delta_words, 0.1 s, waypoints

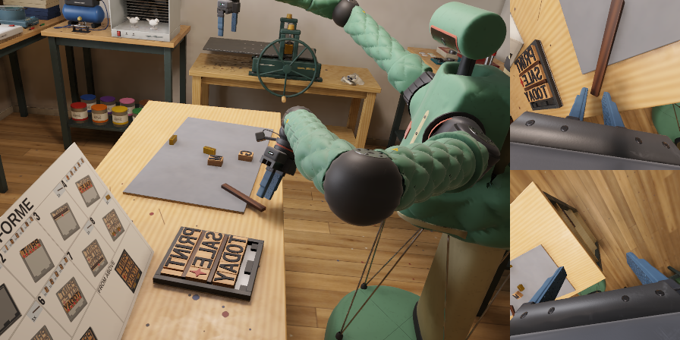R -85 353 1814, 0 100 0, 39 0 92, 110. L 77 603 974, -35 87 -36, 61 50 62, 27. Base. Camera 652, 4 48 88, 100 -8 0

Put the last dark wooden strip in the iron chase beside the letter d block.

R left 1 down 1 ccw 1 L left 1 down 6 near 1 tipaway 0 B500500500
